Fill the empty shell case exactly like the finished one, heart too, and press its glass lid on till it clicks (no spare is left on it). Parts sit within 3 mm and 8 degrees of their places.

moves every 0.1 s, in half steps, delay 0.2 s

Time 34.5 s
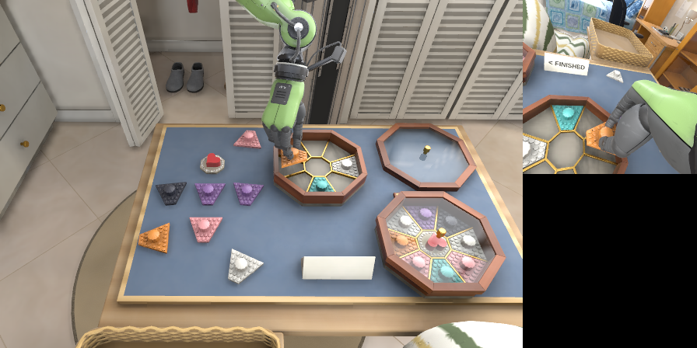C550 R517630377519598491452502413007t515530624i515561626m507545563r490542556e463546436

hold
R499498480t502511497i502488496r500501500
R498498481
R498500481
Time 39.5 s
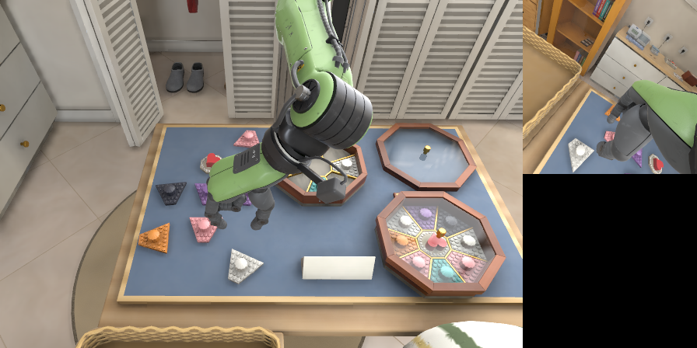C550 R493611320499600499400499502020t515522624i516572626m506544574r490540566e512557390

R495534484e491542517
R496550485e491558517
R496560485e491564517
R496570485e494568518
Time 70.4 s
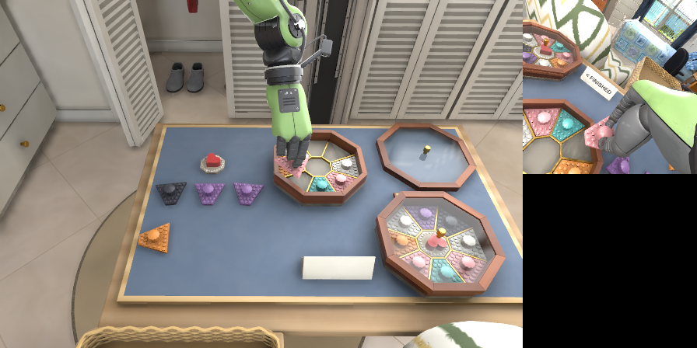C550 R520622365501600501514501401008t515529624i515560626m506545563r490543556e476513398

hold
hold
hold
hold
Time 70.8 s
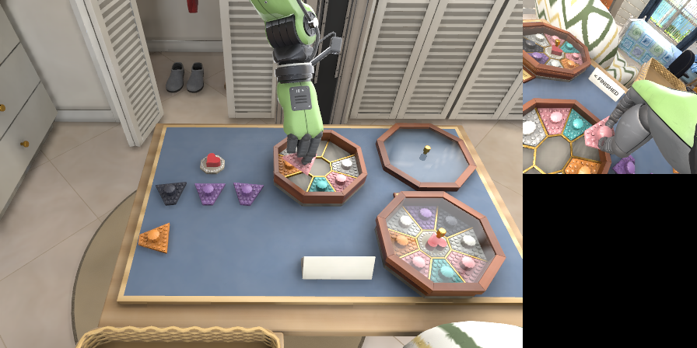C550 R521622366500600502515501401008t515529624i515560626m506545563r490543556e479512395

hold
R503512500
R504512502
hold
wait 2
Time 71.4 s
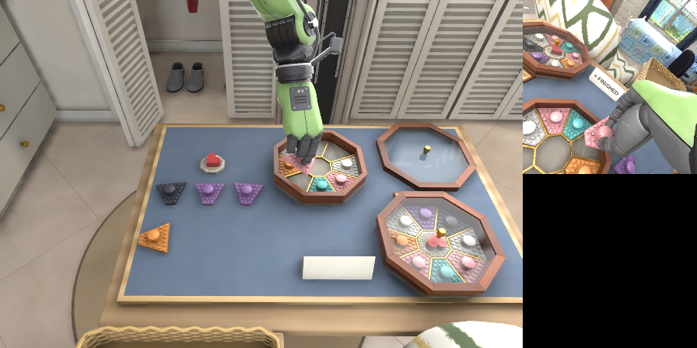C550 R521622366500600502515502401008t515529624i515560626m506545563r490543556e480512395

R503516500e500504500
R503530500e500518500
R503546500e502534499
R502560499t502512497i502489497e508542494
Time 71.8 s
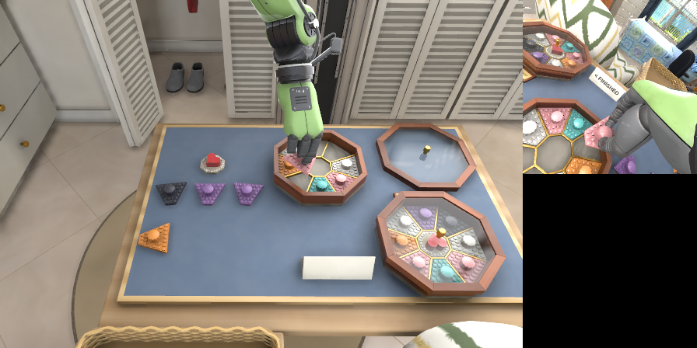C550 R522624366500600502515501401008t515529624i515560626m506545563r490543556e480514395

R502566499e512544490
R503562500e508544494
R503552500e495544504
R503534500499500498500e494528505
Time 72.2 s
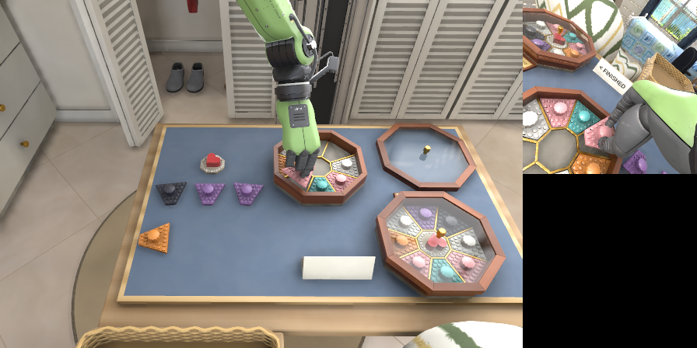C550 R521634366500600502514502401008t516530624i516561626m506545563r490543556e481523394

hold
hold
hold
hold
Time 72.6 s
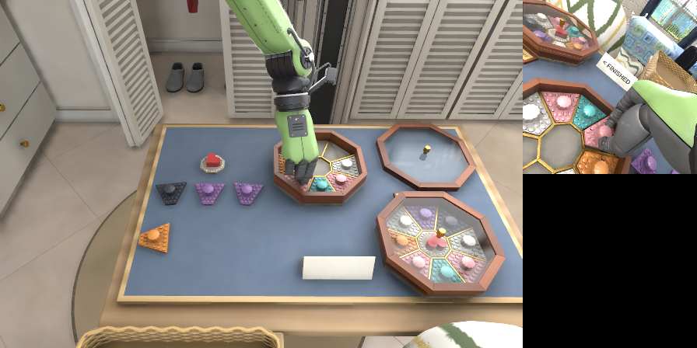C550 R522637366501600502514502401008t516530624i516561626m506545563r490543556e480527395

hold
R499514498500498500500
R497514500501496502500
R497518500
R500520500504500502500
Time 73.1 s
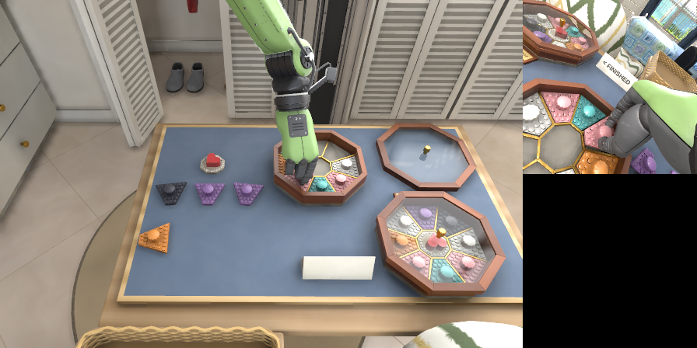C550 R521637366500600502515502401008t516530624i516561626m506545563r490543556e479527395

R502522499
R503522497504500502500
hold
hold
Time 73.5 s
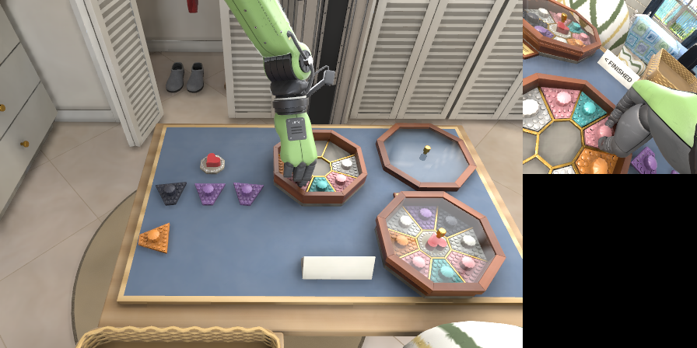C550 R521639366499600504516504401008t516529624i516560626m506545563r490543556e482527393

R501514502
hold
Rt501509497i501492497
R501512502500500500500t500503499i500497499
Rt500499500i500501500
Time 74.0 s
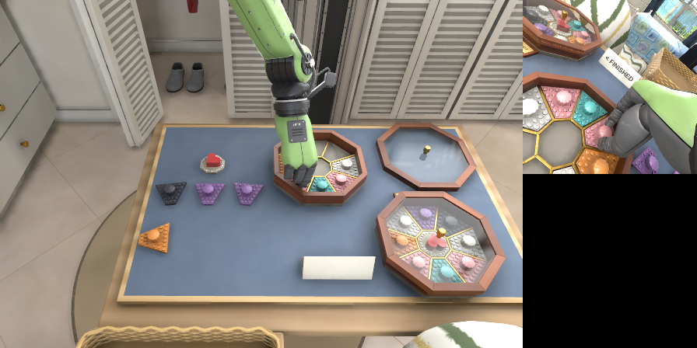C550 R521639366499600505516505401008t516529624i516560626m506545563r490543556e483527392

Rt500498500i500502500
R501510502t500497500i500504500
R501502502497496500500t500496500i499505500
R502494499496492498500t500497500i499507500m500499505r500498504
R502496499496494498500t500501500i500504500m500499504r500499505
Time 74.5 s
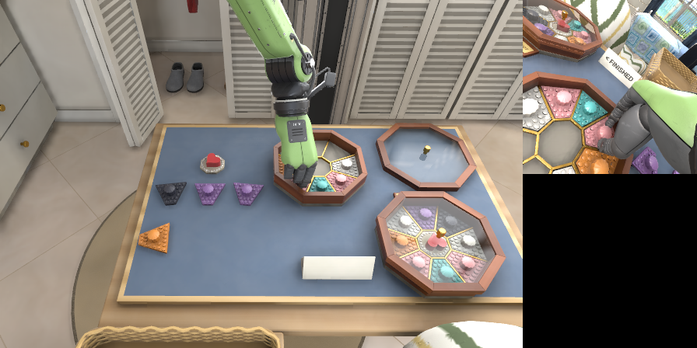C550 R521639366499600504516504401013t516526624i516563626m506545563r490543556e481527393

Ri500502500m500499508r500500507
Rm500500505r500499506
Ri500499500r500499505
Rm500500502
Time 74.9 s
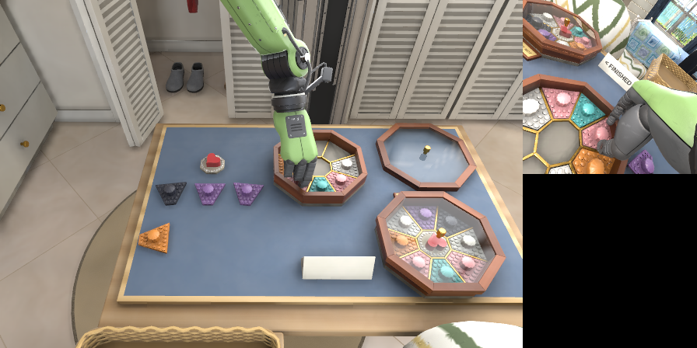C550 R521637366499600502519502402015t516526624i515568626m506543569r490542562e477527396

Rm500500502
Rt499500500m500500502
R503510500m500500502
Rm500500502r500499501
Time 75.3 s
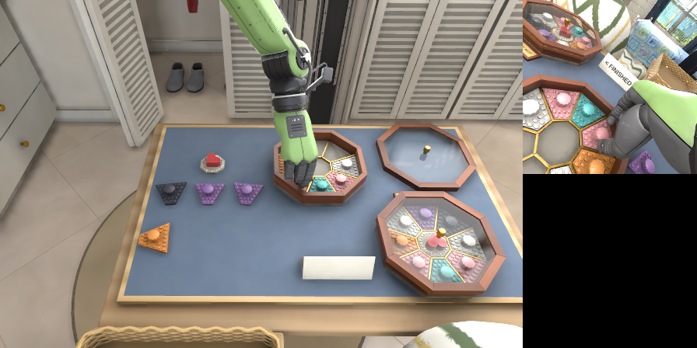C550 R521637366499600502519502402014t515526624i516568626m506543573r490541565e477527396

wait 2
R503506500
R503496500e502484499
R503480500e500470500
R503466500e495460504
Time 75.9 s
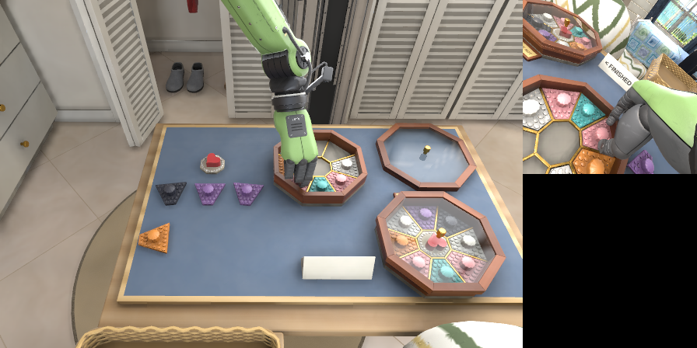C550 R521636366499600502519502402014t515526624i516568626m506543574r490540566e477526396

R502454499e489454509
R502452499e489454509
R502454499e492454506
R502458499e500452500
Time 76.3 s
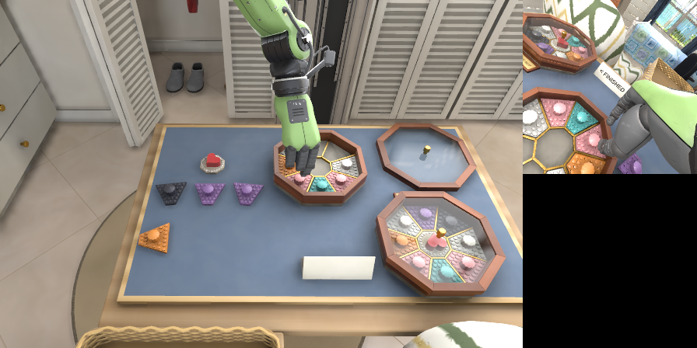C550 R521626366500600501519501402014t515526624i516568626m506543574r490540566e476518398

R502458499e502452499
R502460499e505452496
R503466500e511450491
R502480499e519454485
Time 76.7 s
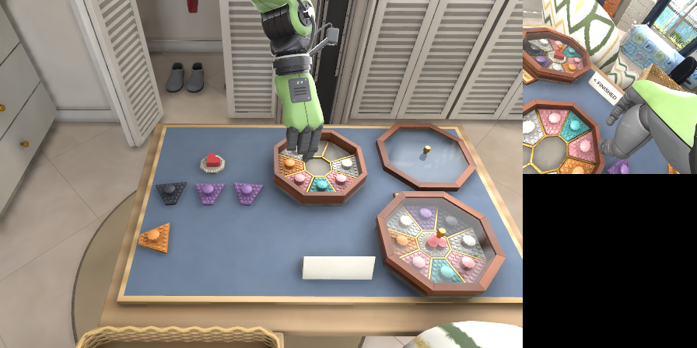C550 R521615366500600500519500402014t515526624i516568626m506543574r490540566e475508398

R503496497e514474489
R504508499
R503512500
hold
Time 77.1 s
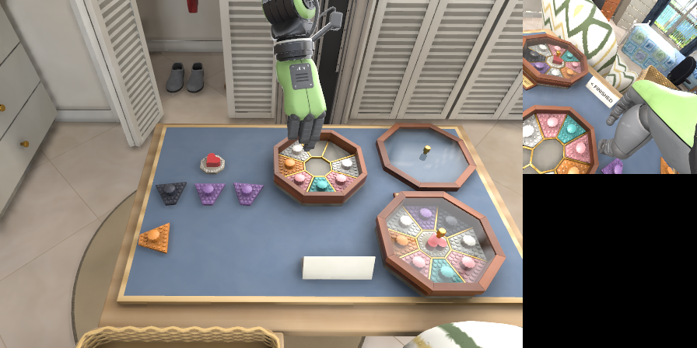C550 R521611366499600502519502402014t515526624i516568626m506543574r490540566e477502397

hold
R482510509494512502500
R457510519487526506500
R427510530482536512500
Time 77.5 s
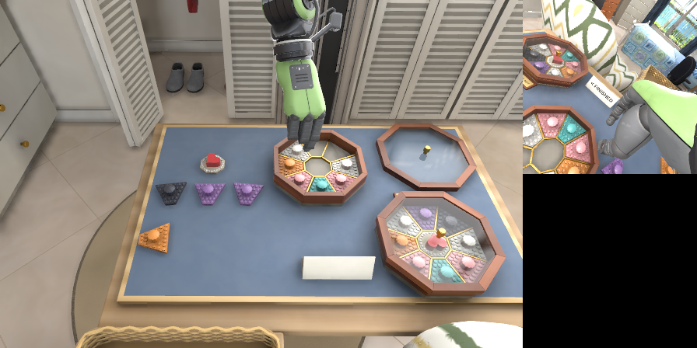C550 R519611366499600500517501401014t515526624i516568626m506543574r490540566e476503398

R409510537481540521500
R402512540485538530500
R399516540490532536500
R398532539499526534500
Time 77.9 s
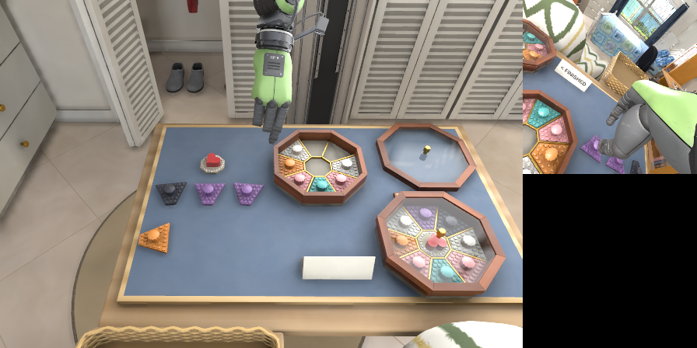C550 R501612373485598490491488401014t515526624i516568626m506543574r490540566e461514413

R399552537507520525500e484522528
R423564528512508511500e486518527
R450568517514498499500e470540562
R467570513517492492500e467548577
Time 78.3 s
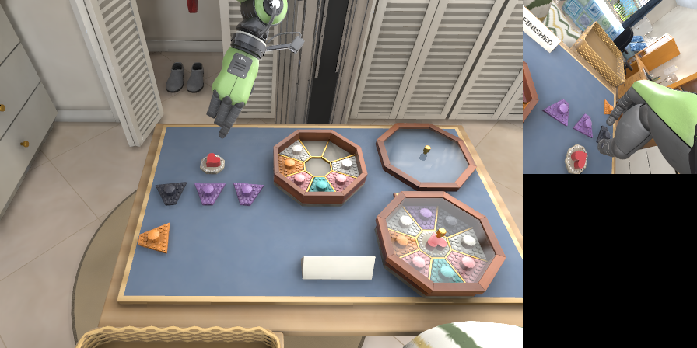C550 R481619380467594496479489403014t515526624i516568626m506543574r490540566e458519419

R479570509517484486500e478538559
R487566503516476482500
R493556495513476482500
R498544494509480485500
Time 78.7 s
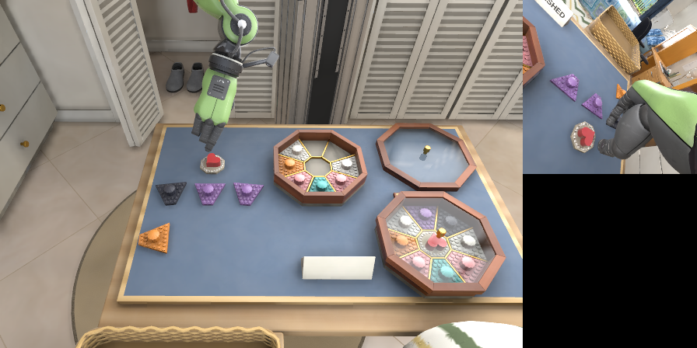C550 R475631382475597505489502401014t515526624i516568626m506543574r490540566e452528433

R501528494502488490500
hold
R505508496502498499500
R505506496
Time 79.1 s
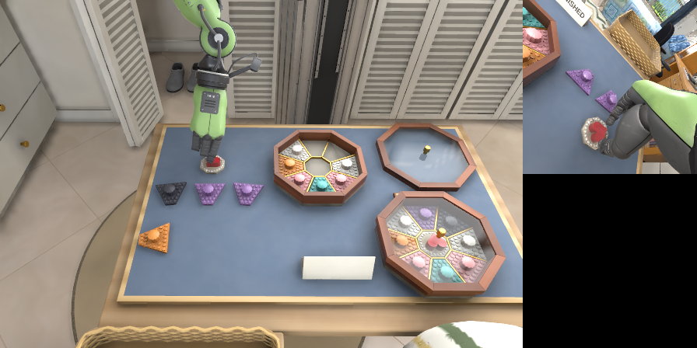C550 R475637382481598506499506400014t515526624i516568626m506543574r490540566e452531436

R503508495500500500500
hold
hold
hold
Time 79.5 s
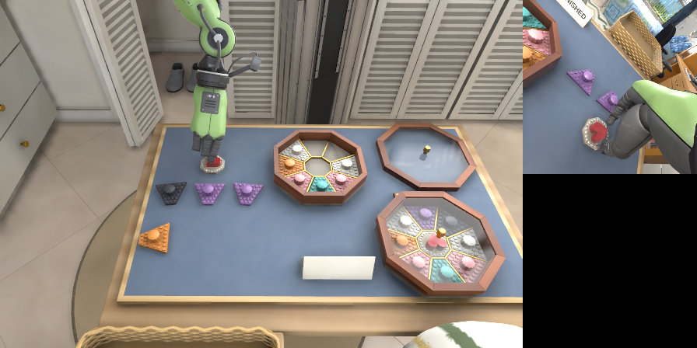C550 R475637382482598506500507400014t515526624i516568626m506543574r490540566e452530436

hold
R503506495
R502506493
hold
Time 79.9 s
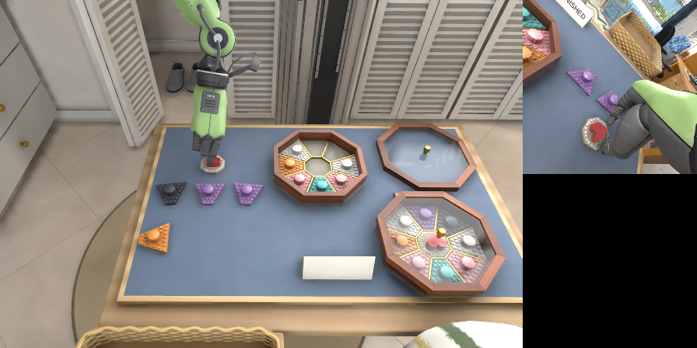C550 R475636382482598506500506400014t515526624i516568626m506543574r490540566e452530436

R502506496
hold
hold
R503514497500492500500t500494500i499505500
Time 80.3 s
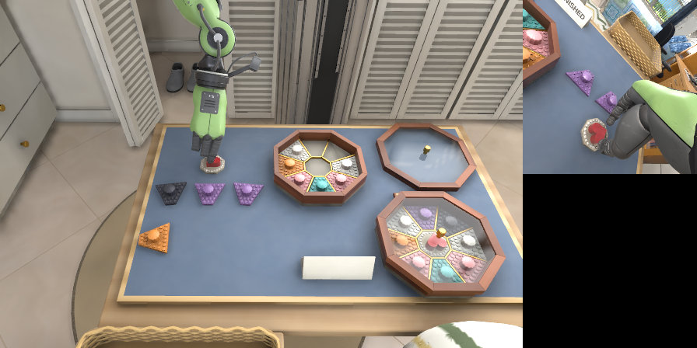C550 R475636382482598506500507400014t515526624i516568626m506543574r490540566e452530435

R503518497501484502500t500493500i499507500
R500522497500484500500
R500524497497490497500
R502526496497494497500
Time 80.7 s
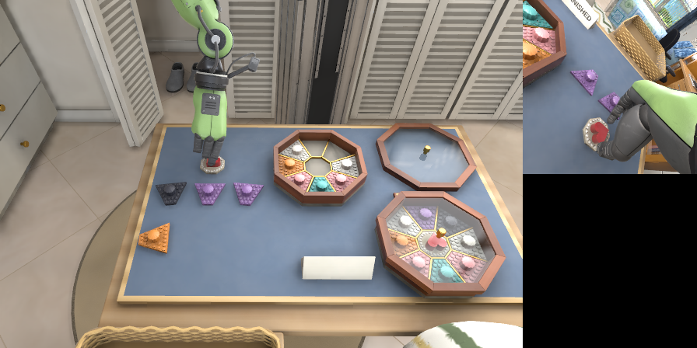C550 R475638382481598505508507401023t515520624i515574626m506543574r490540566e451532438

R502524496496498498500
R502518496t500499500
hold
hold
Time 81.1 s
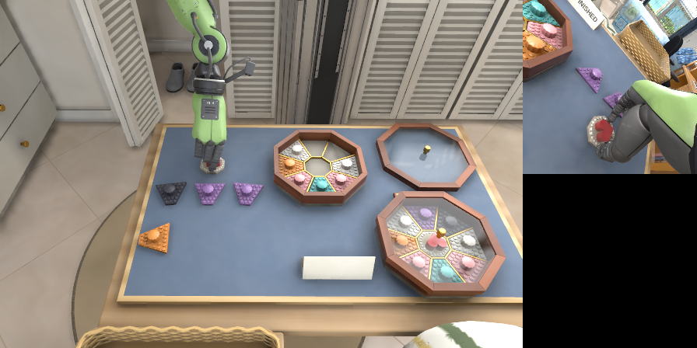C550 R475641382482598503510505401024t515519624i515574626m506543574r490540566e452539444

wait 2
Rt500504500i500494500
Rt500505500i500493500
Rt500505500i500493499
Rt500504500i500493499
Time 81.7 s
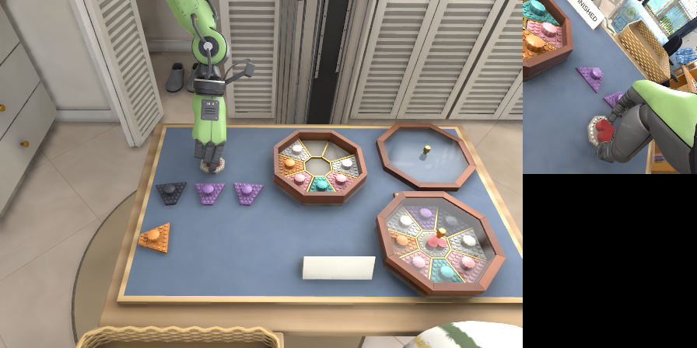C550 R475641382482598503510505401022t515520624i515572626m506543574r490540566e452539445

Rt500504500i500494500
Rt500504500
Ri501497499r500500499
Rt501508498i501493497m500500498r500500498
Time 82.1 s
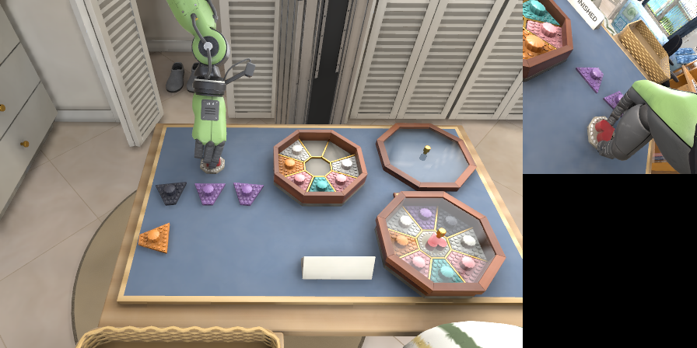C550 R475641382482598503510505401015t515524625i515566626m506543574r490540566e452539445

Rt501511497i502490496m500500497r500500497
Rr500500497
Rt501512497i502489497m500500497r500500497
Rm500500497r500500497
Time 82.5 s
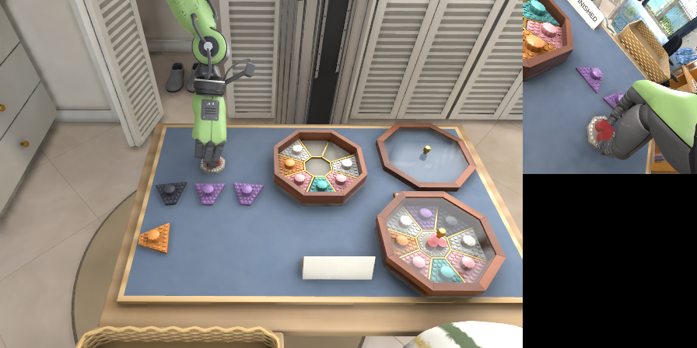C550 R475641382482598503510505401014t515525624i515565625m506543572r490540564e452539445

Rm500500497r500500497
hold
R503500495m500500497r500501497e499486493
R503488495e499474493
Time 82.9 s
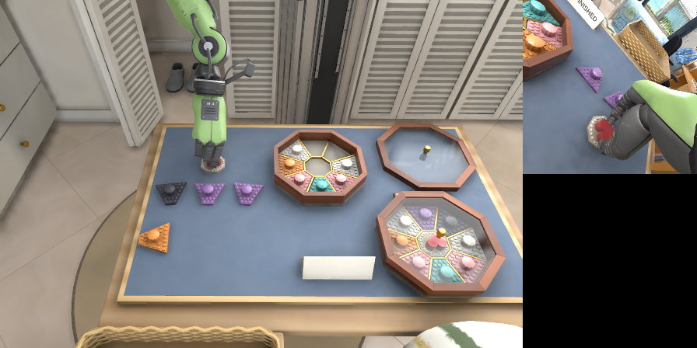C550 R475641382482598503510505401013t515526624i516565625m506544569r490540560e452539445

R502472496e500458490
R500460497m500500497r500501498e499442486
R500450497e498428476
R503450497e499426473
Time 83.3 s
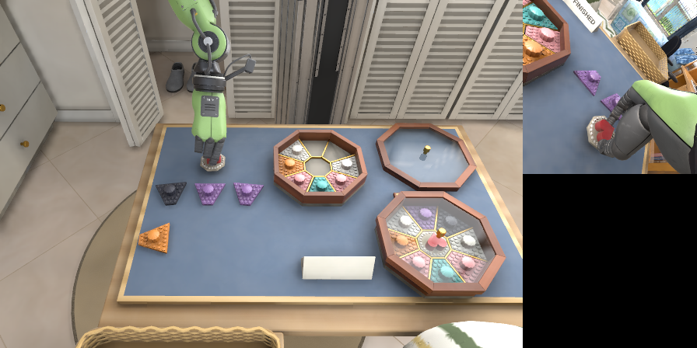C550 R475636382482598503510505401013t515526624i516565625m507544566r490541558e451532444

R503456497m500501498r500501499e500440484
R502458499e500444490
R500458497e500444487
R500460497e501446492
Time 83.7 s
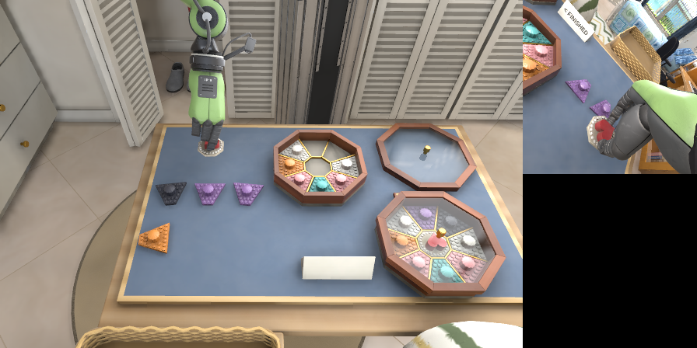C550 R475625382482598504510506401014t515526624i516565625m507544563r490542556e451520442

R502460496e501448494
R503458497e500446490
R502458496e500444490
R500458497e500446490
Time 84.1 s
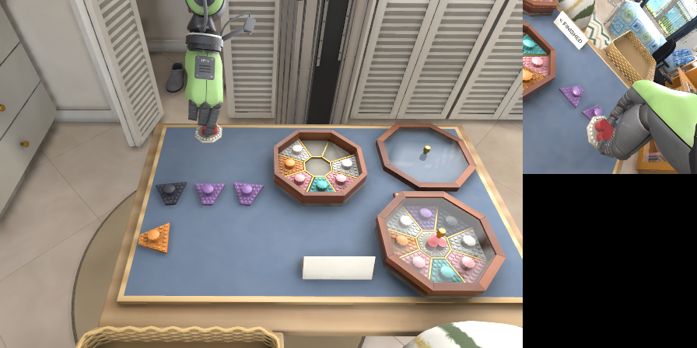C550 R475615382482598504510505401014t515526624i516565625m507545562r490543556e451511442

R500464497e500454500
R502474499e502472512
R502488496t502511498r500501500e502484509
R502500496
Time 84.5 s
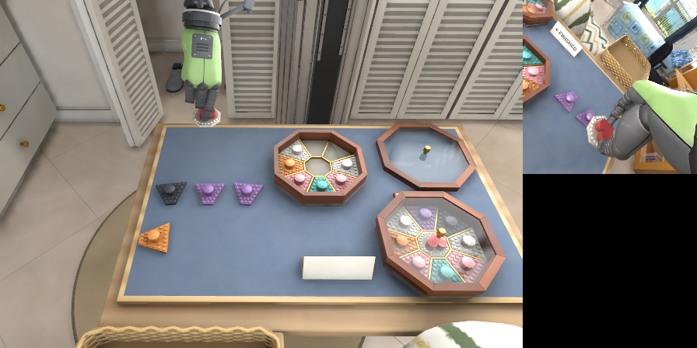C550 R475606382482598503510505401014t515526624i516565625m507545562r490543556e451503444

hold
hold
hold
hold
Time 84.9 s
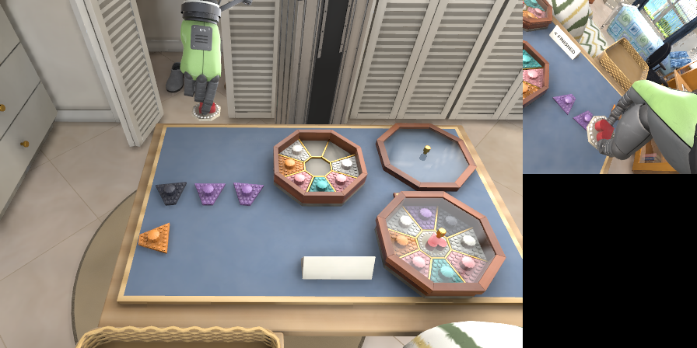C550 R475605382482598503510504401014t516526624i516565625m507545562r490543556e452503445

R529504495495510497500
R556504493490522490500
R577504494487540484500
R580504495489554480500
